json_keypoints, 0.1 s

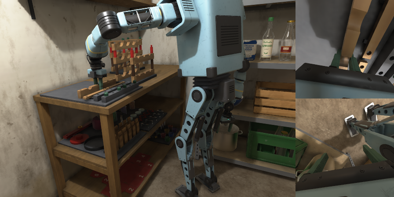R -27 -262 432, 6 13 -99, 31 94 14, 110. L 363 545 868, 0 0 -100, -91 -41 0, 24. Base. Camera -734 999 1172, 76 -57 -32, -61 -79 -4
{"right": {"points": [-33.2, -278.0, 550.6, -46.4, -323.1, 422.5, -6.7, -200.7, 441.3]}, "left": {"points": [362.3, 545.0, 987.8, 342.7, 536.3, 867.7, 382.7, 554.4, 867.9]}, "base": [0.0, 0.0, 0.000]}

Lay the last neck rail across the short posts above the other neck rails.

{"right": {"points": [-32.9, -277.8, 550.7, -46.1, -322.9, 422.5, -6.4, -200.6, 441.3]}, "left": {"points": [362.2, 545.0, 992.8, 353.3, 541.1, 872.8, 372.1, 549.6, 872.9]}, "base": [0.1, 0.0, 0.000]}
